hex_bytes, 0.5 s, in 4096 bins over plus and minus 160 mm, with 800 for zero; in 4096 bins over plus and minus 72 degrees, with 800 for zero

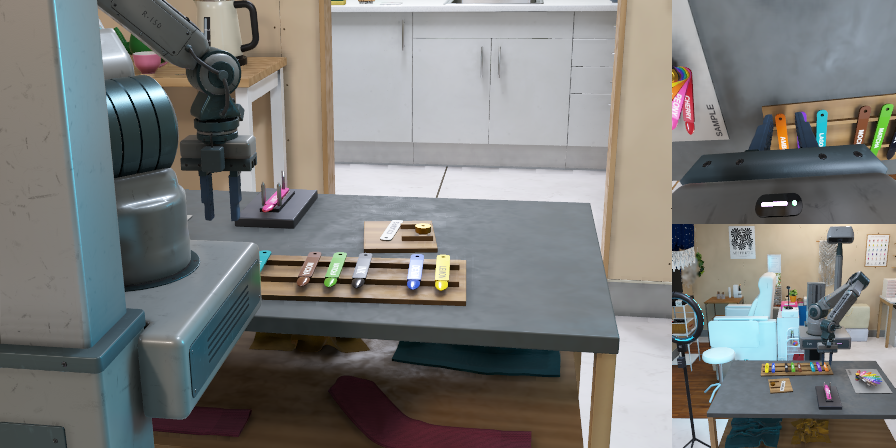R -190 430 1435, 0 100 0, 99 0 -14, 31. Base. Camera 508, -1 30 95, 100 2 0

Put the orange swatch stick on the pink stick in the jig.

4F279D8F28047FD7F0B7C800800800
